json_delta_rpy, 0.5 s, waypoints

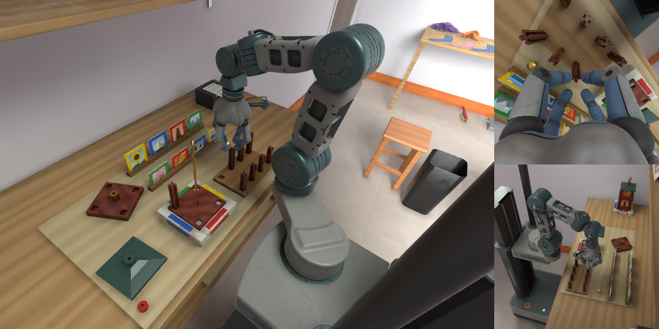R 430 -129 135, 0 0 -100, -2 100 0, 30, tips 0 -24 158, 24 0 157, 0 25 157, -24 0 157. Base. Camera 31 381 655, 40 -61 -68, -80 -60 8

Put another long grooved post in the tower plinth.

{"arm": {"position": {"x": -2.0, "y": -4.0, "z": -28.0}, "rotation": {"roll": -0.5, "pitch": -0.1, "yaw": 2.4}, "thumb": {"thumb_x": 0.0, "thumb_y": 0.1, "thumb_z": 0.0}, "index": {"index_x": 0.1, "index_y": 0.0, "index_z": 0.0}, "middle": {"middle_x": 0.0, "middle_y": 0.8, "middle_z": 0.1}, "ring": {"ring_x": -0.8, "ring_y": 0.0, "ring_z": 0.1}}, "base": {"forward": 0.3, "left": 0.0, "turn_left": 0.0}}
